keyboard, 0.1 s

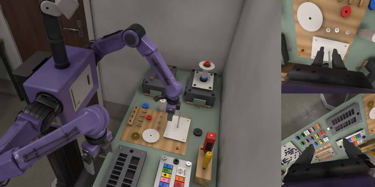R -133 719 459, 0 100 0, 55 0 83, 94. L 179 982 909, 0 100 1, 28 -1 96, 29. Base. Camera 1092, 1 66 75, 100 -1 0

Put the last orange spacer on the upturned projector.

L> d6 f6 s22
